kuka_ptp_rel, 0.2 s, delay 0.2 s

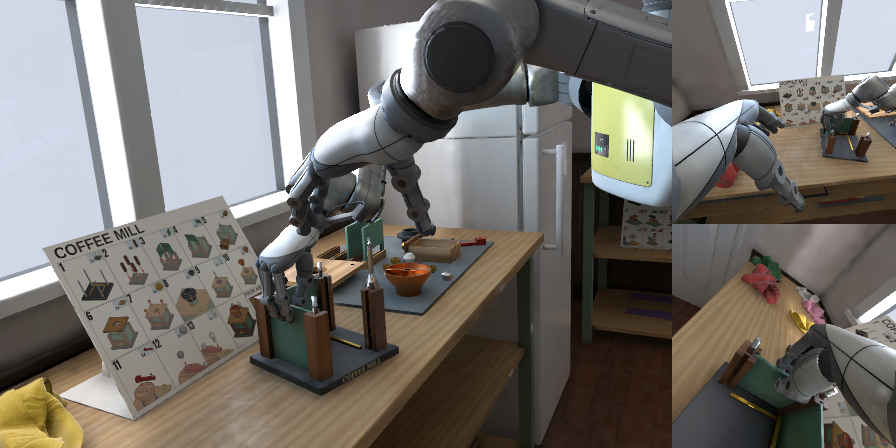R joints 82 29 -97 88 47 -35 61, 707 85 113, 5 5 -100, 74 67 7, 2, tips 17 40 134, 27 57 136, 8 58 135, -11 47 60. L joints 23 80 0 105 111 -67 13, 582 419 342, -9 -51 -86, -94 33 -10, 104, tips 9 10 133, 25 -112 135, 6 -113 135, -11 -113 131. Torso joints 749. Base. Camera 613 1021 473, 1 -97 -23, -100 1 -8

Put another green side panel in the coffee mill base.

R: PTP_REL {A1 0.00, A2 0.02, A3 0.01, A4 0.05, A5 -0.04, A6 -0.03, A7 0.03}
R: GRIP(7.0)
R: SET_thumb({thumb_x -0.9, thumb_y -3.4, thumb_z -0.2})
R: SET_index({index_x 0.2, index_y 3.4, index_z 0.2})
R: SET_middle({middle_x 0.7, middle_y 3.5, middle_z 0.3})
L: PTP_REL {A1 -0.05, A2 0.03, A3 0.04, A4 0.04, A5 0.02, A6 0.02, A7 0.01}
